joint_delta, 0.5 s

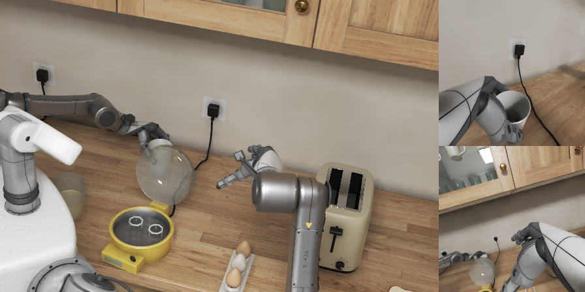R joints 57 37 2 111 -96 87 -123, 511 -62 1328, -19 78 -60, 93 34 16, 104, tips 9 -10 133, 25 112 135, 7 113 135, -11 113 131. L joints 6 83 -16 91 -92 29 -135, 608 495 980, 31 -52 -79, -86 -51 -1, 61, tips 12 -13 134, 25 -90 135, 6 -91 135, -11 -87 131. Torso joints 751. Camera -180 -1034 2172, 46 70 -55, 86 -50 8

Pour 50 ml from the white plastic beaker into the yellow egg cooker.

L496504502504501499503485t500485499i500509500m500504500r500502500
